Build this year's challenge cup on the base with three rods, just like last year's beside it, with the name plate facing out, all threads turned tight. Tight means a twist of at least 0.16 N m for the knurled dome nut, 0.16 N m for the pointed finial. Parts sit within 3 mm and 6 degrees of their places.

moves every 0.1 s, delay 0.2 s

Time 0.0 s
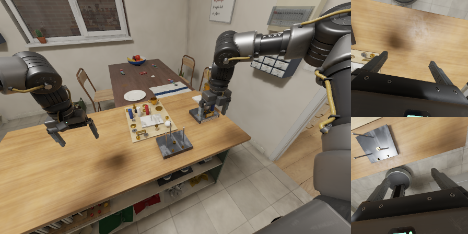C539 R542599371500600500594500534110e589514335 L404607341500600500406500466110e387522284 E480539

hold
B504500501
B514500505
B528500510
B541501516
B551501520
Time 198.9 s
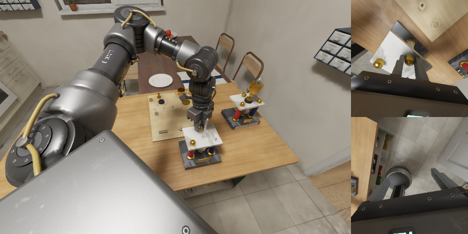C548 R644598263500600500576500435110e637512204 L527623343510599493561500579027e467534368 E541548

L500500500500559500500
L500500500500567500500
L500500500500568500494e518490494
L500500500500568500500
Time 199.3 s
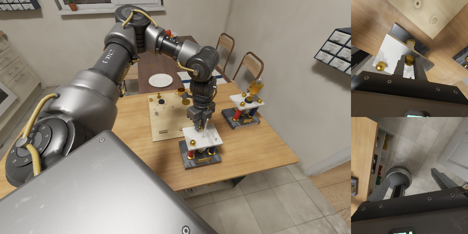C548 R644598263500600500576500435110e637512204 L527623343503599488597500524022e469533368 E541548

L500500500500567500500
L500500500500559499510
L500500500500518499505e506495497
L500500500500471500500
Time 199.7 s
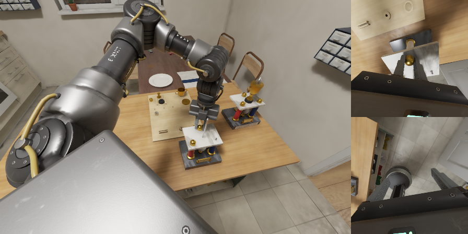C548 R644597263500600500576500435110e636511204 L527623343493599489584500446031e477529365 E541548

L499500500500441500500
L499500500500432500500
L499500501500433500500e480510506
L500499500500433500500
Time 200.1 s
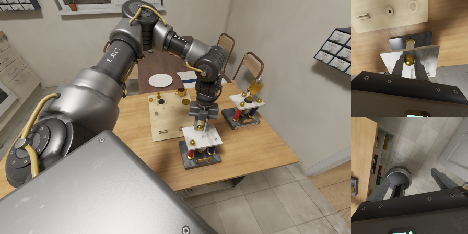C548 R644597263500600500576500435110e637512204 L527623342502599488599500516027e472532367 E541548

L501500499500432500500
L501500499500436500500e493505502
L500500500500458500500
L500499501500481500500
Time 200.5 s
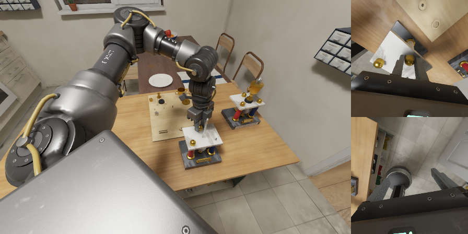C548 R644597263500600500576500435110e637512204 L527623343510599493560500580027e467535368 E541548

hold
L500500500
hold
L499500499500513500490
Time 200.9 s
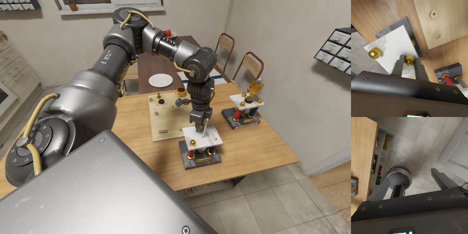C548 R644597263500600500576500435110e637512204 L527623343511599495545500589027e466534368 E541548

L499500500500537500500
L500500500500558500500e507495498
L500500499500566500500
L500500499500568500500
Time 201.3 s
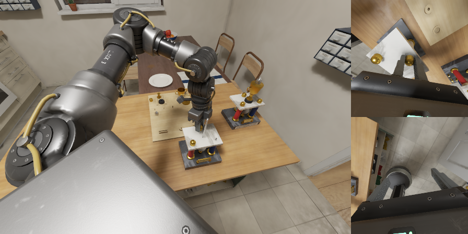C548 R644597263500600500576500435110e637512204 L527623343507599490584500555023e467534368 E541548

L500500499500567500494e519490494
L500500499500567500500
L500500499500567500500
L500500500500541500510
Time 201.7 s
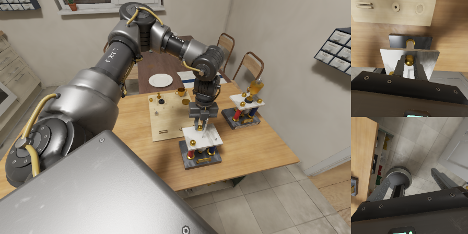C548 R644597263500600500576500435110e637512204 L527623343497599488598500480023e474530366 E541548

L500500500500494500505e499499500
L500500499500453500500
L499500500500435500500
L499500500500432500500
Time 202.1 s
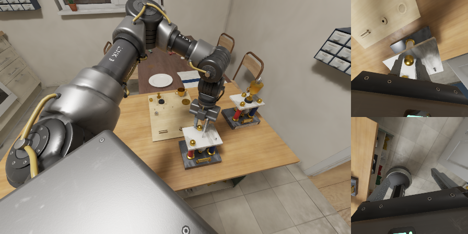C548 R644598263500600500576500435110e636512204 L527623343497599488598500482028e475530366 E541548

L499500501500432500500e480509506
L500500500500432500500
L501500499500432500500
L500500499500460500489
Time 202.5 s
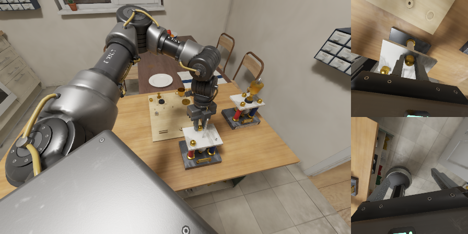C548 R644598263500600500576500435110e637512204 L527623343507599490582500557028e468534368 E541548

L500500500500508500500e502498499
L500500500500547500500
L500500500500565500500e512491496
L500500500500568500500
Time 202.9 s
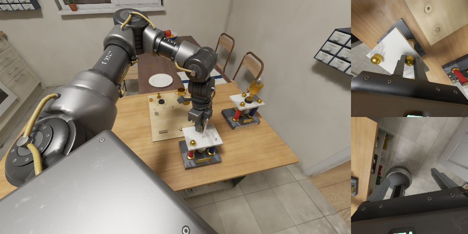C548 R644598263500600500576500435110e637512204 L527623343507599490583500555023e468534368 E541548

L500500500500568500500
L500500500500567500500e523489492
L500500500500567500500
L500500500500540500510
